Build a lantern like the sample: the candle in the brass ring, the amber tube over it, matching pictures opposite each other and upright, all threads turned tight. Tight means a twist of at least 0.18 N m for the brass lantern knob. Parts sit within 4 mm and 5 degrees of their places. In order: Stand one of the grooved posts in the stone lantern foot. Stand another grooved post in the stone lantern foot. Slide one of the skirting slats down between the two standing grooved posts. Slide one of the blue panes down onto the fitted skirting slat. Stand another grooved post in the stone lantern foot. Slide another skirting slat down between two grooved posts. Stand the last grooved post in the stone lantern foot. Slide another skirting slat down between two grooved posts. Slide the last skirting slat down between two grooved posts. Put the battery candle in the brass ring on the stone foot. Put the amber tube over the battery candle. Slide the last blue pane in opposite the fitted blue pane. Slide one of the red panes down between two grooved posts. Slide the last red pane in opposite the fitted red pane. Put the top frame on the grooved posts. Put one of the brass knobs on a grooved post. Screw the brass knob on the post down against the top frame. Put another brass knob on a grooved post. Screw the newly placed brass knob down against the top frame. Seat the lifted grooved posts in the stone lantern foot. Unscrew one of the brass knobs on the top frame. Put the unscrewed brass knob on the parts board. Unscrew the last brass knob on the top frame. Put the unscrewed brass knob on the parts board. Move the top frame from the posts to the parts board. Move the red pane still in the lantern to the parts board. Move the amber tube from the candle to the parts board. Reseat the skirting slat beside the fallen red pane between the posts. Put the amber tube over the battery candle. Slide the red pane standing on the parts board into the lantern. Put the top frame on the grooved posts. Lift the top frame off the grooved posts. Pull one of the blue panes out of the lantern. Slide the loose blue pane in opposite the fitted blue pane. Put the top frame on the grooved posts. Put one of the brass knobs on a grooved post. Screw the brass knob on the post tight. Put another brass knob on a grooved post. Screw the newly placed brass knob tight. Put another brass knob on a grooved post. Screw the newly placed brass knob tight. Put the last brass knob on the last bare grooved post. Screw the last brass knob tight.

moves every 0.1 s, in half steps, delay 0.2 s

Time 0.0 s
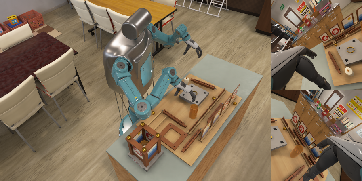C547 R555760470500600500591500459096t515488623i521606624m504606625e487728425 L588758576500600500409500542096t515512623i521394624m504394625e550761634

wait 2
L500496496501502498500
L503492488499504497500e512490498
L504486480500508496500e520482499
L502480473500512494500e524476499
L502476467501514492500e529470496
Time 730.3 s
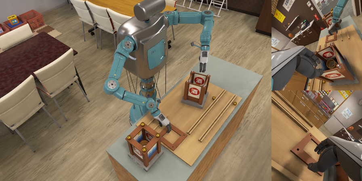C547 R521812446502600498569497428047t515516625i521577626m504577626e438732479 L597757533498600497507503600019t515470624i521436625m504436625e621709625

L546476585502466501500
L546476585502464501500
L547474583504464501500
L547474583504464501500
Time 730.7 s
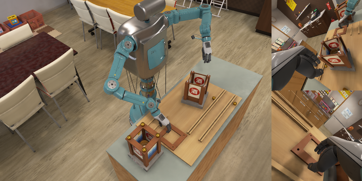C547 R521812447502600498569497428047t515516625i521577626m504577626e438732479 L607751551499600498481502598019t515470624i521436625m504436625e621706645

L547474583503466499500
L549474584503466499500
L549474584503464499500
L546476585502464501500
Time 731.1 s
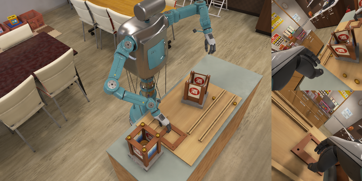C547 R521812447502600498569497428047t515516625i521577626m504577626e438732479 L617746569500600499456501590019t515470624i521436625m504436625e616705662

L545476582502466501500
L540478574502468501500
L535482559503474499500
L521490534503486499500
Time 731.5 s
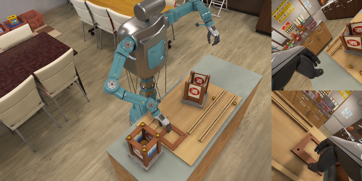C547 R521812447502600498569497428047t515516625i521577626m504577626e438732479 L627740587499600499435500576019t515470624i521436625m504436625e608705677

hold
hold
L500500500
R500502500
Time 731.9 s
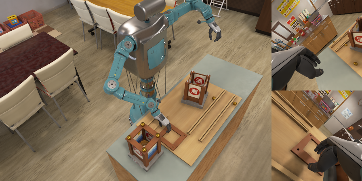C547 R520812447502600498569497428047t515516625i521577626m504577626e438732479 L631738593500600500428500569019t515470624i521436625m504436625e604705682

R500518500 L500500500
R501534498
R501542498
R500538500
R499524502e512508498
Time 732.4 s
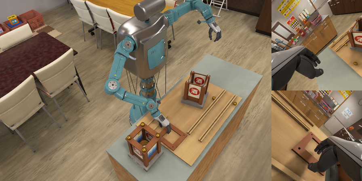C547 R521815446502600498569497428047t515516625i521577626m504577626e439734479 L631738593500600500428499569019t515470624i521436625m504436625e604705681

R500508500
hold
Rt500503500i500497500m500496500
Rt500506500i500495500m500494500
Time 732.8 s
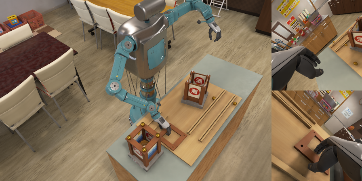C547 R521820446502600498569497428047t515516625i521577626m504577626e441736479 L631738593500600500428499569019t515470624i521436625m504436625e604705681

Ri500494500
Ri500494500m500494500
Rt500506500i500494500m500494500
Ri500494500m500494500
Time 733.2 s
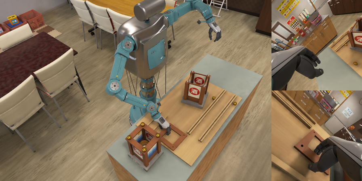C547 R521820447502600498569498428041t515517625i521573626m504572626e441736479 L631738593500600500428500569019t515470624i521436625m504436625e604705681

Rt500507500i500494500m500494500
Rt500508500i500494500m500494500
Ri500494499m500494499
Rt501510499i500494499m500494499
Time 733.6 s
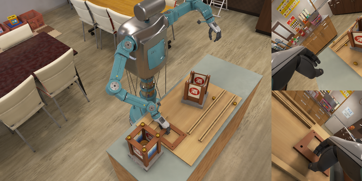C547 R521820447502600499569498428034t515517625i521566626m504566626e441736479 L631738593500600500428499569019t515470624i521436625m504436625e604705681

Rt501510498i500496499m500497499
Rt502521495i500491497m500495498
Rt503530492i499486495m500493497
Rt503533491i499484494m500492496
Rm500491496
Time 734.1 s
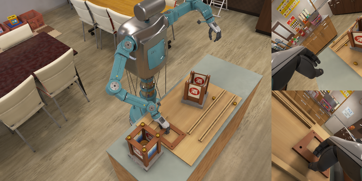C547 R521820447502600499569498428028t515519625i521561625m504561626e441736479 L631738593500600500428499569019t515470624i521436625m504436625e604705681

hold
hold
R501488498
R501470498
R501458496
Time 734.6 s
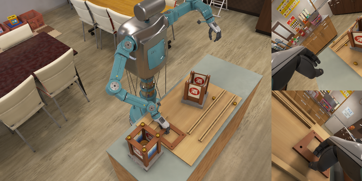C547 R521820447502600499569498428026t515520625i521561625m504561625e441736479 L631738593500600500428499569019t515470624i521436625m504436625e604705681

R500458500
R500474500
hold
R500500500
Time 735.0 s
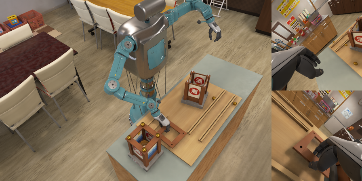C547 R521812446502600498569497428026t515520625i521561625m504562626e439732479 L631738593500600500428499569019t515470624i521436625m504436625e604705681

hold
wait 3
R506468511500496500500t502530491i499483493
R515434521500494500500
R522412530500494500500
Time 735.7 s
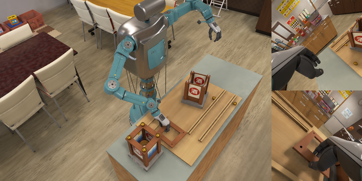C547 R521812446502600498569497428026t515520625i521561625m504562626e439732479 L631738593500600500428499569019t515470624i521436625m504436625e604705681

R528406539500492500500
R531404542500492500500
R533408547502492501500
R538412551502492501500
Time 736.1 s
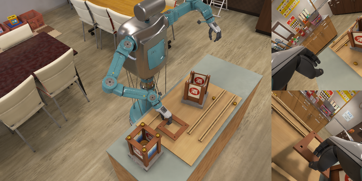C547 R525795453502600498573497431026t515521625i520562625m504562626e436726478 L631738593500600500428499569019t515470624i521436625m504436625e604705681

R542416557500490500500e531482486
R544424562500490500500e538484485
R547430566502492501500e547490484
R551438572502492501500t501530491i500482493e564494484
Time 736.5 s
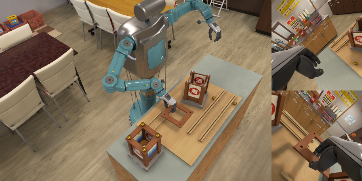C547 R533776464502600499577498436026t515521625i520562625m504562626e440722475 L631738593500600501428499569019t515470624i521436625m504436625e604705681

R556446576502492501500
R558456581500492500500
R560464584500492500500
R561472584500490500500
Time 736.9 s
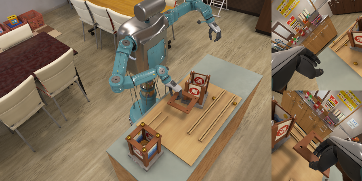C547 R543763479501600499581499441026t514521625i520562625m504562626e453721472 L631738593500600501428499569019t515470624i521436625m504436625e604705681

R561480586503492499500
R563484587503492499500e599498515
R562486589500492500500e603496523
R562486589500492500500e600492529
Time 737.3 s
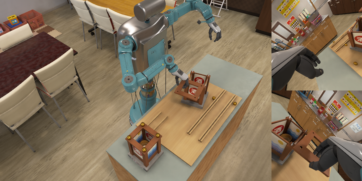C547 R556757497501600500584499446026t513521625i521562625m504562626e473722472 L631738593500600501428499569019t515470624i521436625m504436625e604705681

R561488586500492500500
R555494578501494498500m501489495
R547508566501494498500
R531526542
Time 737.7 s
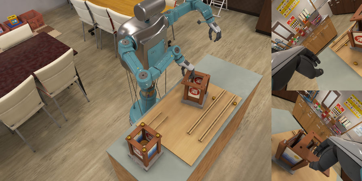C547 R570754515501600500587500451026t513521625i521562625m504562626e494720478 L631738593500600501428499569019t515470624i521436625m504436625e604705681

R513536520
R504528506
hold
R500500500
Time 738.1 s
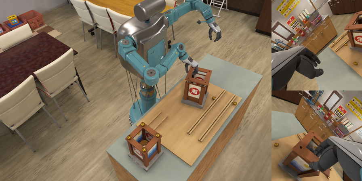C547 R577758525501600500588499453026t513521625i521562625m504562626e504723484 L631738593500600500428499569019t515470624i521436625m504436625e604705681

Rt504529491
hold
hold
hold
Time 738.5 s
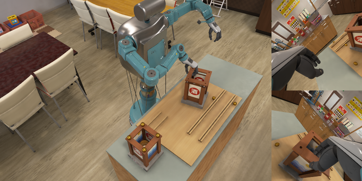C547 R577760526501600501588499453026t513521625i521562625m504562626e504724484 L631738593500600500428499569019t515470624i521436625m504436625e604705681

R500494500498502499500
R498490499497504497500
R497496501498506495500
R497506501498506495500
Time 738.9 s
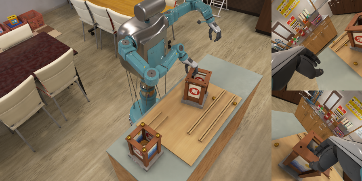C547 R577759525502600500588498452026t514521624i521562625m504562626e504724484 L631738593500600500428499569019t515470624i521436625m504436625e604705681

R497510501497504497500
R500508500
R500504500
hold
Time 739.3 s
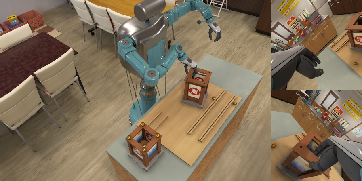C547 R576760526505600498586495449026t514521624i521562625m504562626e504725485 L631738593500600500428499569019t515470624i521436625m504436625e604705681

hold
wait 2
R500496500500498500500
R500494500
R500498500
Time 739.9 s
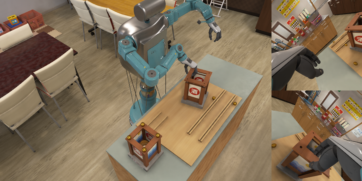C547 R576760526505600498586495449026t514521624i521562625m504562626e504725485 L631738593500600500428499569019t515470624i521436625m504436625e604705681

R500504500
hold
hold
hold
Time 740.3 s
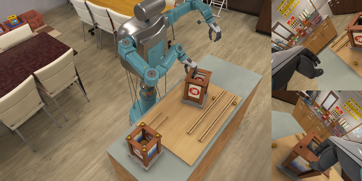C547 R576760526504600498587495450026t514521624i521562625m504562626e504725485 L631738593500600500428499569019t515470624i521436625m504436625e604705681

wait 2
R502500501
R502502501
R502508501
R500510500
hold
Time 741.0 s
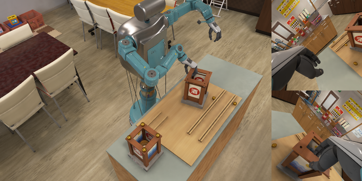C547 R577761526504600498587495450026t514521624i521562625m504562626e504725485 L631738593500600500428499569019t515470624i521436625m504436625e604705681

R500502500t504529492m500488495
hold
hold
hold
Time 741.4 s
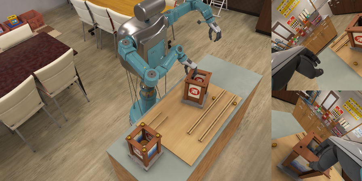C547 R577762526504600498587495450026t514521625i521562625m504562626e504726485 L631738593500600500428499569019t515470624i521436625m504436625e604705681

hold
R500506500
R500514500
R500520500
R498520499
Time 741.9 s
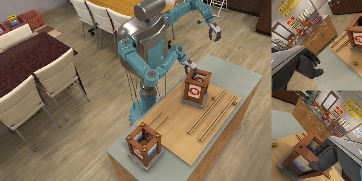C547 R577763526505600498587495450026t515521625i521562625m504562626e504726485 L631738593500600500428499569019t515470624i521436625m504436625e604705681

R498512499
hold
hold
Rt501515497i500491497m500494498
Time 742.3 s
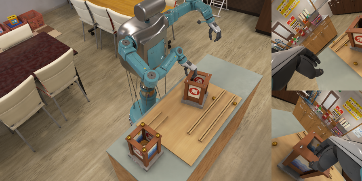C547 R576766526505600498587495450026t515521625i521562625m504562626e503728485 L631738593500600500428499569019t515470624i521436625m504436625e604705681

Rt501500500i500499500m500499500
Rt500499500i500501500m500501500
Rt500499500i500502500m500502500
Rt500499500i500502500m500502500
Rt500498500i500503500m500503500
Rt500494499i500511499m500511499
Rt501494500i500513500m500513500
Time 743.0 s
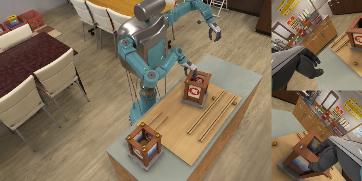C547 R576766526505600498587495450031t515518625i521564626m504564626e503728485 L631738593500600500428499569019t515470624i521436625m504436625e604705681

Rt501498500m500510500
Rt500502500
hold
hold
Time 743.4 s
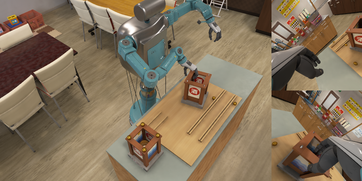C547 R576766526505600498586495450049t515513625i521576625m504576626e503728485 L631738593500600500428499569019t515470624i521436625m504436625e604705681

hold
Rt500501500
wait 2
Lt500502501i500498501m500499501
Lt500510502i500487503m500493502
Lt500524502i501476502m501479503
Lt500535499i502466499m502470502
Lt500532497i502473497m502467499
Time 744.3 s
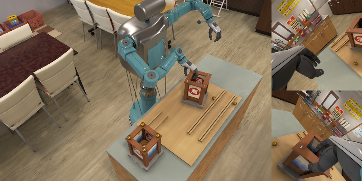C547 R576766526505600498586495450047t515516624i521577626m504577626e503728485 L631738593500600500428499569025t515473625i522432627m504434626e604705681

Li501482496m502476497
hold
hold
hold
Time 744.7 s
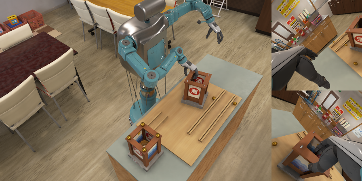C547 R576766526505600498587495450047t515516624i521577626m504577626e503728485 L631738593500600500428499569095t515509624i523399626m506399627e604705681

R500470500e504478495 L486526492500506500500t500491501i501503500m500506500
R493442495e502462490 L471554482500514500500t500486501i501508500m500511500
R470444473500502500500 L462572476500520500500t500486501i501508499m500512500
R442464449502506501500 L459578473500522500500t500489500m500512500
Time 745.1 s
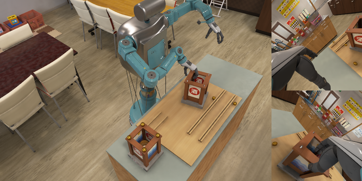C547 R576764526505600498586495450047t515516624i521577626m504577626e503727485 L630740593500600501429499571096t515510624i523400626m506395625e604705681

R427474435501508503500 L457578472500524500500t500489500i500506499m500512500
R424478431501508503500 L457578472498524499500t500488500i500511500m500512500
R424480431501506503500e403480462 L456580474497524501500t500488500i500512500m500512500
R423480433501506503500 L456580474499522502500t500491500i500512500m500511500
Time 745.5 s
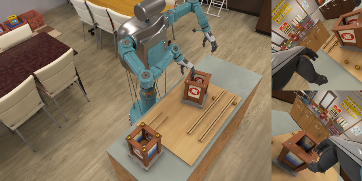C547 R566755517504600499585496447047t515516624i521577626m504577626e493722478 L621756587500600501441499581069t515493625i524409625m506410625e605707680

R426478432499508502500 L457578472500522500500t500498500i500505500m500505500e522516470
R426480432499508502500 L459578473500522500500t500498500i500505500m500504500e523518464
R423480433501508503500 L458578475500524500500i500502500e522522459
R423480433501508503500 L456580474500524500500t501492499i499504500m500505499
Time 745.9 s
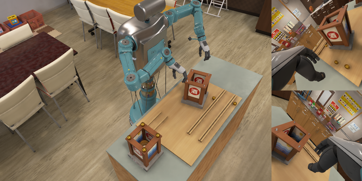C547 R550750502503600499582497443047t515516624i521577626m504577626e472718471 L612774582500600500456499590044t515482625i524423625m506424625e609711675

R424478431501508503500 L458580475498522499500t500499500i500502500m500501500
R426480432501508503500 L460580476498522499500i500501500
R426480432501508503500 L466576478500520500500i500499500
R424480431499508502500 L471572482500516500500
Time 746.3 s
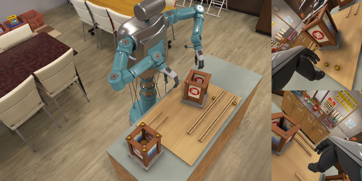C547 R533746488502600499579498438047t515516624i521577626m504577626e448714472 L603791576500600500472500596037t515478624i524426625m506427625e613717666

R424478431500508500500 L480566490
R425480434502508501500 L491554496500504500500
R435482442501506503500 L498532499
R447486454499504502500
